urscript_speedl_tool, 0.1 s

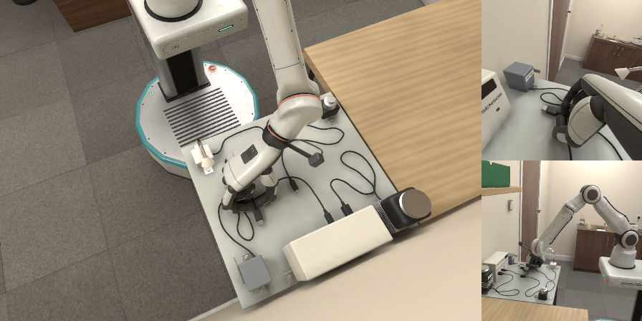R 28 737 177, 12 91 -39, -95 -1 -31, 7, tips 25 47 155, 25 88 157, 9 62 105, -14 57 94, -31 55 85. Base. Camera 1537, 0 92 38, 100 0 0

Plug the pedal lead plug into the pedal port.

speedl(in_tool([0.000, 0.000, 0.000, 0.00, 0.00, 0.00]), a=5)
rq_move(244)
set_thumb([0.001, 0.016, 0.000])
set_index([0.000, 0.000, 0.000])
set_middle([0.000, 0.000, 0.000])
set_ring([0.000, 0.000, 0.000])
set_little([0.000, 0.000, 0.000])
set_base([0.000, 0.000, 0.00])
